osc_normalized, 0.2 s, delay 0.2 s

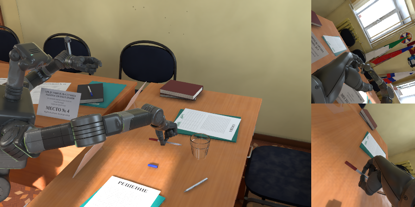R 671 -247 50, 14 -12 -98, 71 71 1, 0, tips 18 37 106, 19 55 108, 6 44 67, -10 41 60, -22 40 54. L 447 69 333, -11 -99 13, -98 13 12, 53, tips 15 1 125, 15 -92 126, 6 -43 74, -10 -40 66, -21 -39 60. Camera 160 -1347 865, 35 82 -46, 92 -40 -1

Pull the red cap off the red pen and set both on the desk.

[-0.066, 0.053, 0.222, 0.022, -0.061, 0.067, 1.00, 0.000, 0.000, 0.000, 0.000, 0.000, 0.000, 0.000, 0.000, 0.000, 0.000, 0.000, 0.000, 0.000, 0.000, 0.000, 0.001, -0.048, -0.025, 0.108, 0.199, 0.010, 0.37, 0.007, -0.044, -0.064, 0.006, 0.044, -0.050, 0.000, 0.000, 0.000, 0.000, 0.000, 0.000, 0.000, 0.000, 0.000]
